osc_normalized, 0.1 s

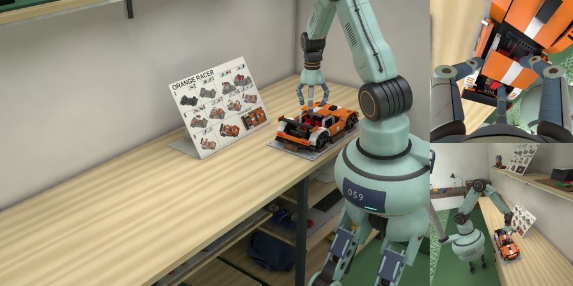R -244 -395 132, -1 2 -100, 2 100 2, 72, tips 0 -44 146, 38 22 146, -38 22 146. Base. Camera 1339 641 928, -63 -63 -45, -69 72 -5

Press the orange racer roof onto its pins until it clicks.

[-0.008, 0.019, 0.005, -0.003, -0.004, -0.099, 0.17, 0.000, 0.038, 0.000, -0.032, -0.020, 0.000, 0.032, -0.019, 0.000, 0.000, 0.000, 0.000]
